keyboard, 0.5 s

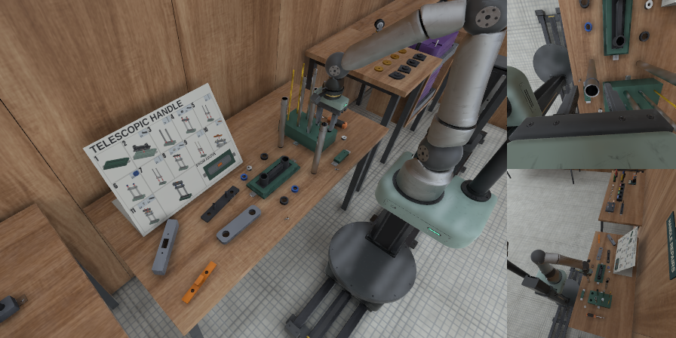R 257 688 846, 0 100 0, -72 0 69, 46. Base. Camera 1633, 0 74 67, 100 0 0

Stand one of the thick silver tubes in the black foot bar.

> f14 s1
